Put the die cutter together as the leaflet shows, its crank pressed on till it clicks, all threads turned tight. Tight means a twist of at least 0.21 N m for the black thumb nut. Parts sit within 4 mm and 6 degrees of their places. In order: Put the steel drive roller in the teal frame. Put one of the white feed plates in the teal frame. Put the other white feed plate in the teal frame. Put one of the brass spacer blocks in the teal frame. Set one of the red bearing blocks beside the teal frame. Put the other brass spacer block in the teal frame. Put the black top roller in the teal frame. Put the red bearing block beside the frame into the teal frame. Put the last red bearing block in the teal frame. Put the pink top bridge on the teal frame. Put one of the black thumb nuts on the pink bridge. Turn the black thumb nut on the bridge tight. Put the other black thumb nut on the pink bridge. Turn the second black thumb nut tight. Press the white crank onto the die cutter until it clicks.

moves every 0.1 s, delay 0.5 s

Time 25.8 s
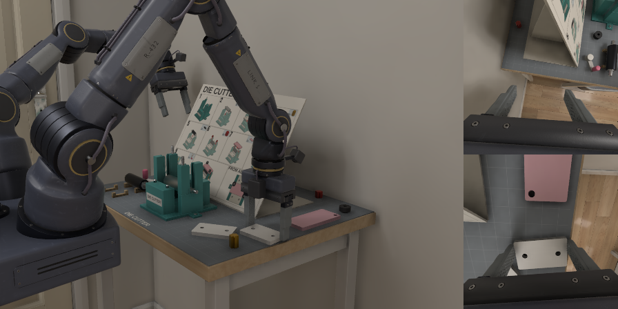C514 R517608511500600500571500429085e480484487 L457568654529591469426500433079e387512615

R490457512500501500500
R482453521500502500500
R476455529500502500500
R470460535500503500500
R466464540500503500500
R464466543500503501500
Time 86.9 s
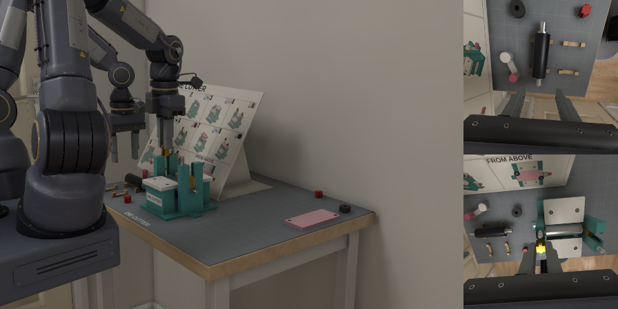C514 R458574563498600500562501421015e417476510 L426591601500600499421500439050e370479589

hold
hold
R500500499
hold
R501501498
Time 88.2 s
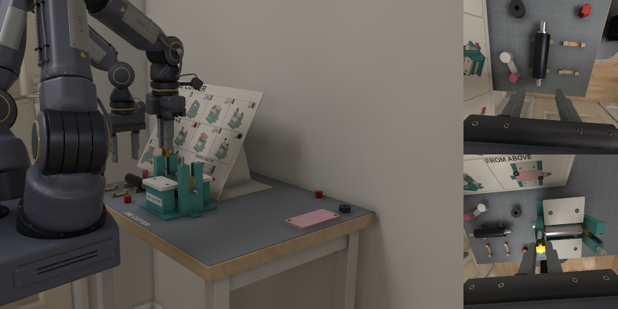C514 R459574563499600500562501421015e417476510 L426591601500600499421500439050e370479589

R499505499
R499504499
hold
hold
hold
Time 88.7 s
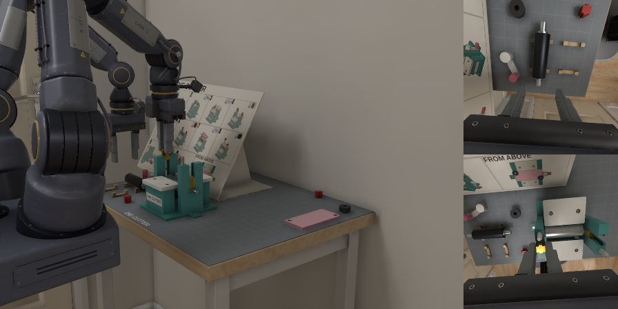C514 R459576563499600500562500421015e417476511 L426591601500600499421500439050e370479589

R499499499500500500513 L505501493
R499498499 L512503486
R500491499 L518506479
R501480499500500501518 L520509478
R508467500501499500500 L515511483
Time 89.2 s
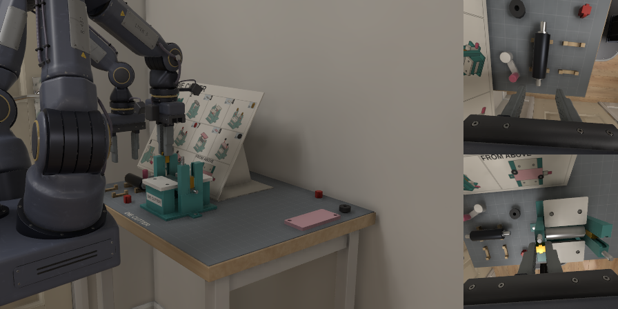C514 R458578563500600500562500421015e417477512 L426591601500600499421500439050e370479589

R518459500502498498500 L508511490
R536468501504497496500e512495493 L502506496
R552483503505495494500
R562501504506494493500
R564513504506493493500
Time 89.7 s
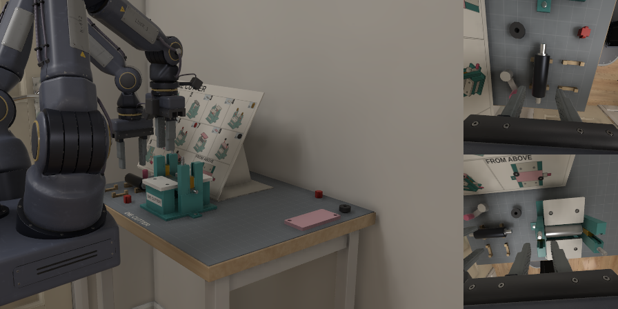C514 R459572563499600500562500421033e417476510 L433595593500600499421500439050e377480589

R562519503506493493500
R563520504507493493500
R563521504507494493500
R562520504507494494500e541515513
R562520504507493494500
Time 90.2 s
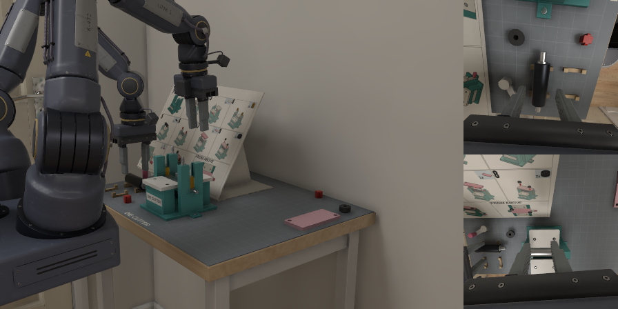C514 R482563565507599508568501427033e425474508 L434597592500600499421500439050e380481589

R562521505508493494500
R561521505508493494500
R559522505508494494500
R553525504507495495500
R547530503507495496500
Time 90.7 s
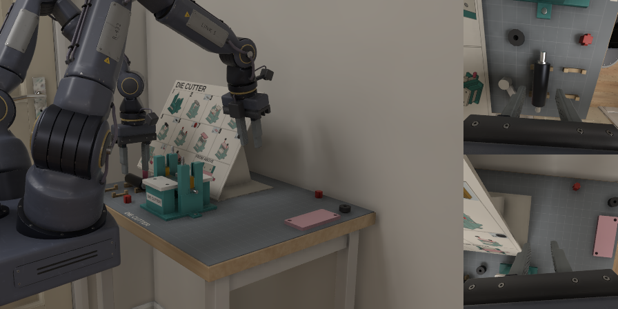C514 R515574567517597520576500435033e446479514 L434597592500600499421500439050e380481589

R533531503505496497500
R521531502504498498500
R509525502502499498500
R502517501
R498508501
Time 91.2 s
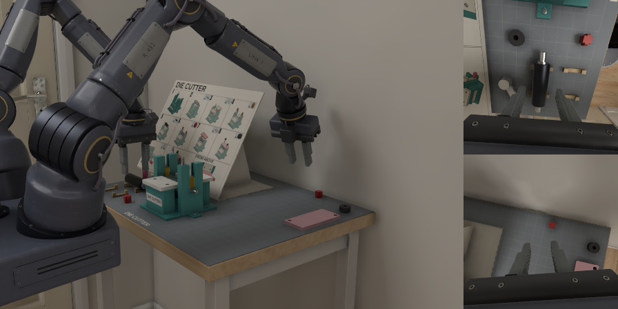C514 R545586569522591534583500444033e470491516 L434597591500600499421500439050e380481589

Re500504504
hold
R499499499
L500500499
L500506499
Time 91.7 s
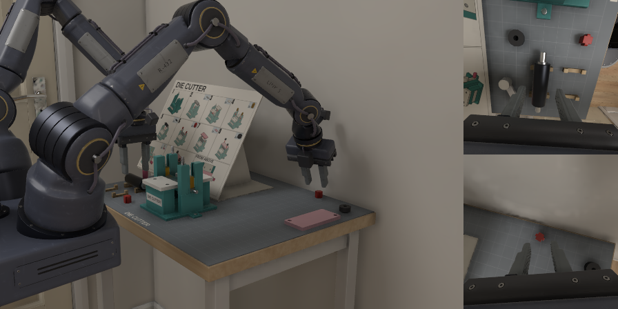C514 R553598570524589538585500447033e482501515 L434597591500600499421500439050e380481589

L500512500
L499517500
L499518500
L499516500500501500500
L499512500
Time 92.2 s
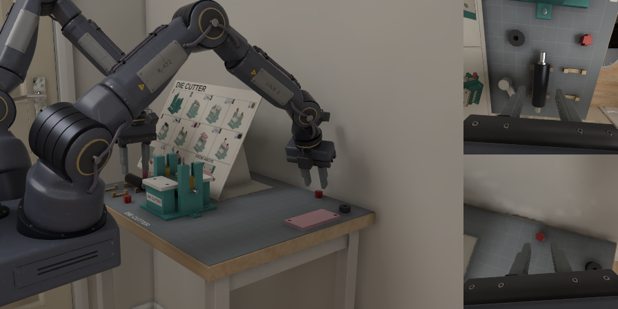C514 R553599569524589538585500447033e482502516 L435597591500600499421500439050e380481589

L499506500
hold
hold
L500500499500500500460
L500500499500500500460
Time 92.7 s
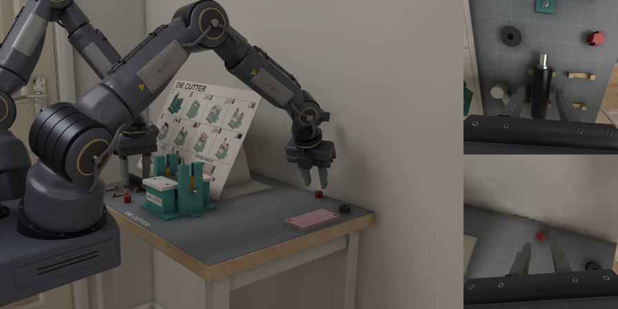C514 R553599569524589538585500447033e482502516 L435606592500600499421500439050e386485591

L500499500500500500460
L499499500500500500460
L499499500500500500471
hold
hold
hold
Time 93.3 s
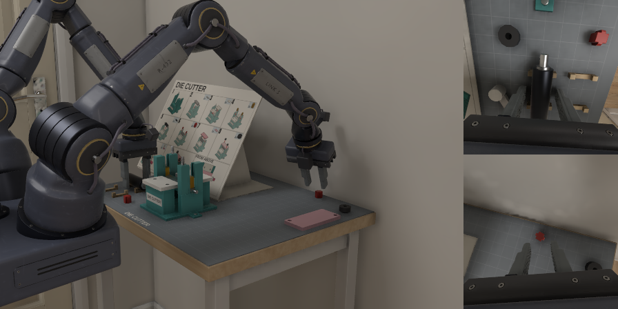C514 R553599569524589538585500447033e482502516 L435607592500600499420500439043e387486592

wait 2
L499491500
L499480500
L500463499
L500450498
L503440495
L507438490
L516443480
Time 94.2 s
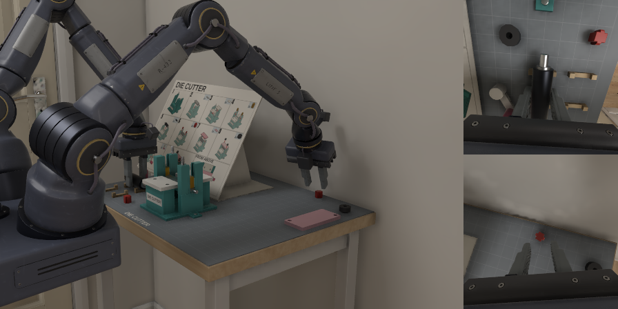C514 R553599570524589538585500447033e482502516 L434605592500600499420499439029e386485592

L524449471
L531463461
L536475455
L539484451
L539490451
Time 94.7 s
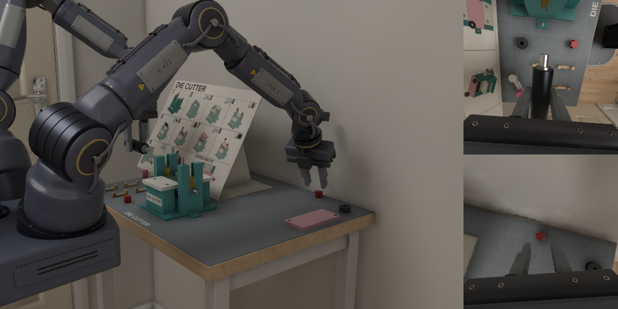C514 R553599570524589538585500447033e482502516 L436578589500600499420499439029e372477585

L536502453499500499500
L530514460
L521524474
L511528486
L503524495
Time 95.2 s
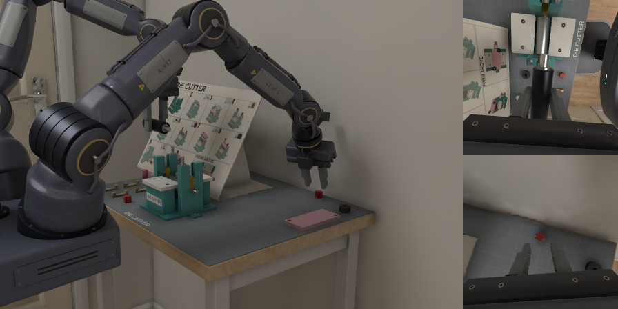C514 R553599569524589538585500447033e482502516 L454564568499600499420499439029e380475579

L500516499
L499506500
hold
hold
hold
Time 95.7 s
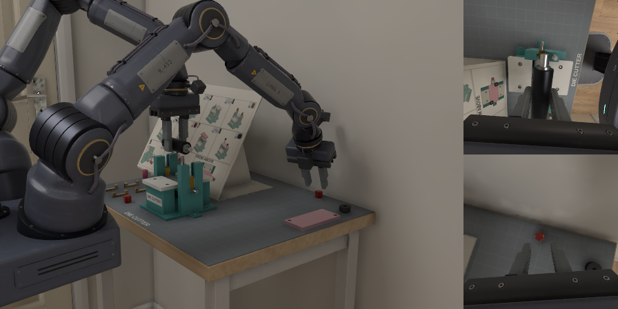C514 R553599569524589538585500447033e482502516 L466574552500600499420499439029e397480574

hold
L499500501499500499500
L500503501
L500505501499500499500
L500507500499500499500
L500510500
L500513499
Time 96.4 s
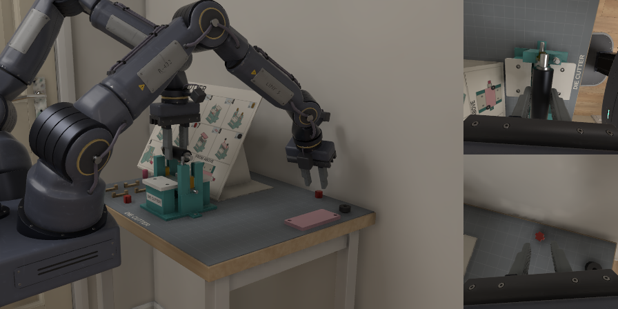C514 R553599569524589538585500447033e482502516 L466578552500600499420499439029e400482574

L500513498
L500511497
L500506498
L500502498
L499500500
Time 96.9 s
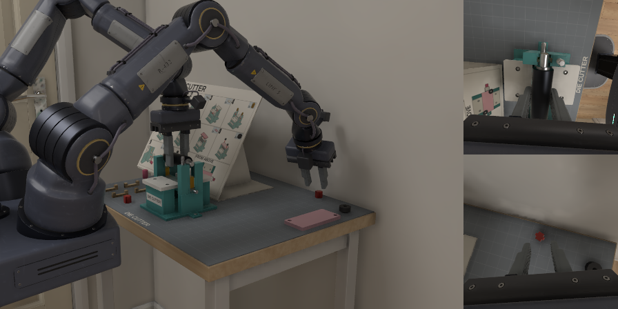C514 R553599569524589538585500447033e482502516 L466582553501600497421499439029e401483575

L497500502
L496500503
L496500503
hold
L497500502
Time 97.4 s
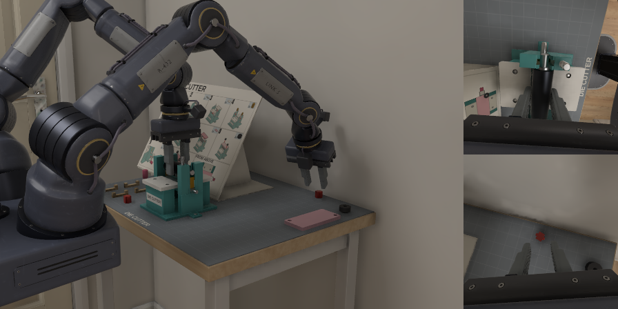C514 R553599570524589538585500447033e482502516 L466587553502600497420499439029e404485575

L499500500
L500501499
L500500498
hold
hold
L499498500500500500500
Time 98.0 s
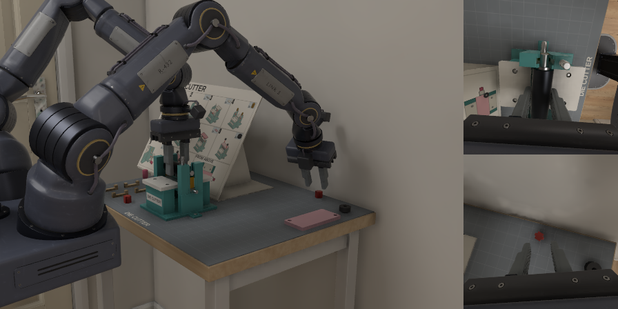C514 R553599569524589538585500447033e482502516 L466587553502600497420499439029e403485575

hold
hold
hold
L499499500500500500510
hold
hold
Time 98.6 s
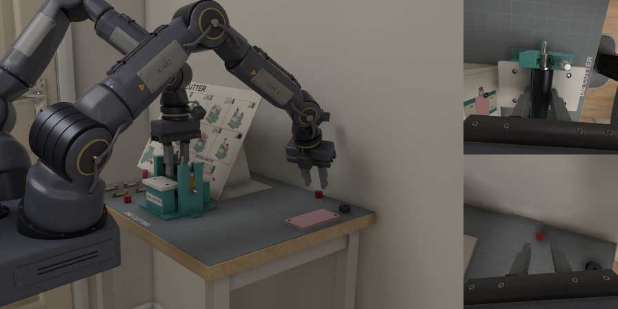C514 R553599570524589538585500447033e482502516 L466587553501600498420499439029e404485575

hold
R499499500
L499494499500500499500
L499485498499500499500
L495470500
L489457503500501500497
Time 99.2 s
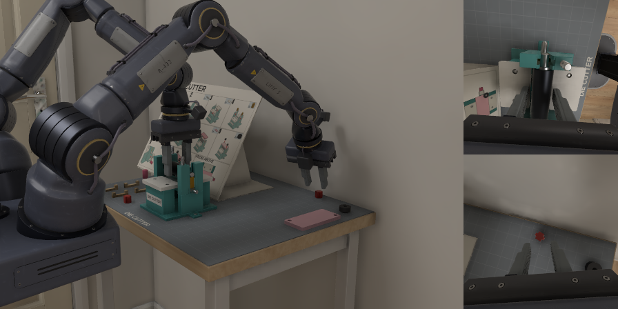C514 R553599569524589538585500447033e482502516 L466587553501600497421499439039e404485575

L475453507501502500500
L460459510501503501500
L447477514501504501500
L442496515501505501500
L447521514502504501500
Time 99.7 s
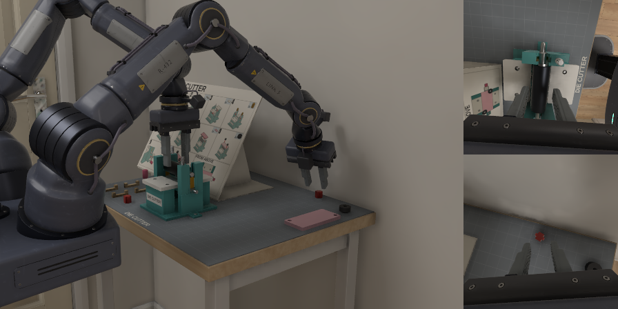C514 R553599569524589538585500447033e482502516 L466579553502600497421499439039e400483575

L460541510501503501500
L475554506501502501500
L489557503
L496552500
L498543499
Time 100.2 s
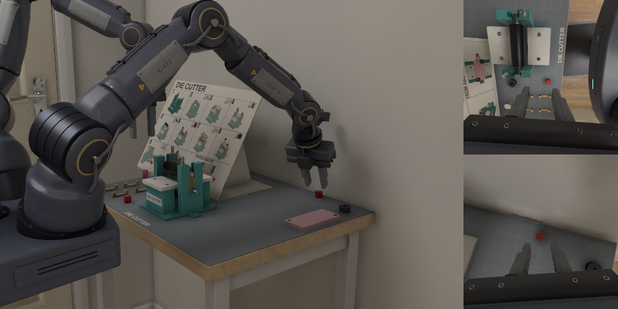C514 R553599570524589538585500447033e482502516 L443567559501600498417500445036e376473576

L499529499
L499520499
L499509499
L499503500
hold
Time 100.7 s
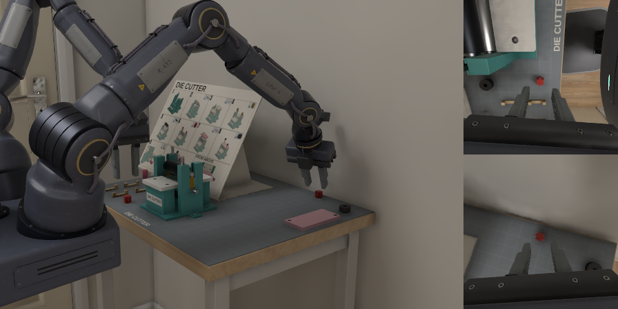C514 R553599570524589538585500447033e482502516 L434594562500600500415500447036e382477579

hold
L500505500500499500500
L500510501500498500500
L500511501500497500500
L500509501500497500500
hold
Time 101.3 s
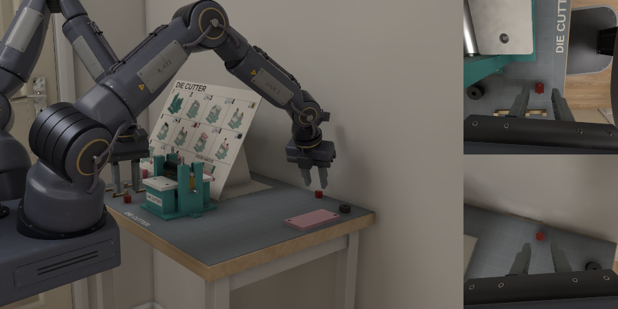C514 R553599570524589538585500447033e482502516 L434601562500600500415500447036e390480580

hold
hold
L499500499500500500464
hold
hold
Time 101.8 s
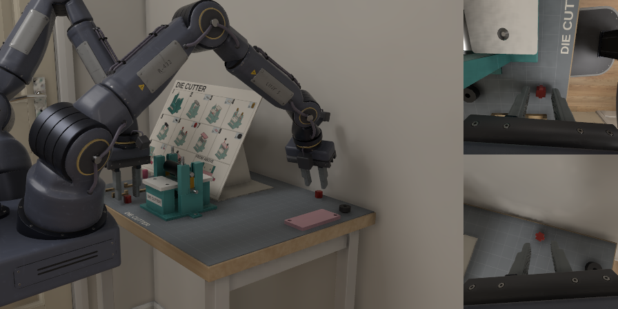C514 R553599570524589538585500447033e482502516 L434606562500600500418500443036e394482580

hold
hold
hold
hold
hold
L500491500
